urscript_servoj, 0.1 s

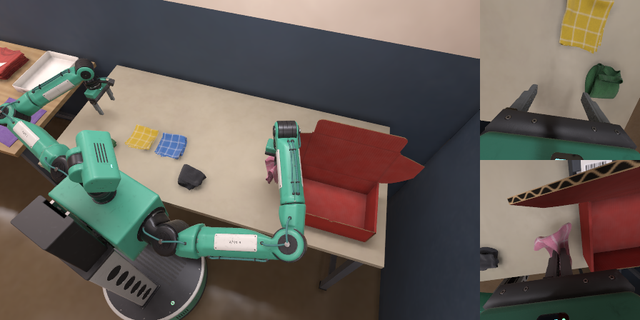R joints 124 65 -103 99 108 -105 20, 533 -414 1020, -1 1 -100, 27 -96 -1, 4. L joints 124 86 -101 118 107 -105 -40, 419 451 960, 1 -9 -100, -97 -26 1, 90. Torso joints 463. Base. Camera -82 -613 2019, 46 28 -84, 53 -85 1
servoj([2.1706, 1.1286, -1.8022, 1.7247, 1.8845, -1.8376, 0.3419]) # right
rq_move(247) # right
servoj([2.1611, 1.5002, -1.7672, 2.0577, 1.8637, -1.8332, -0.6959]) # left
rq_move(47) # left
set_torso([0.463])
set_base([0.000, 0.000, 0.0000])

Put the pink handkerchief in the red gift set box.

servoj([2.1690, 1.1629, -1.8075, 1.6605, 1.8448, -1.8634, 0.2425]) # right
rq_move(255) # right
servoj([2.1602, 1.5003, -1.7681, 2.0580, 1.8625, -1.8322, -0.6962]) # left
set_base([0.000, 0.000, -0.0003])
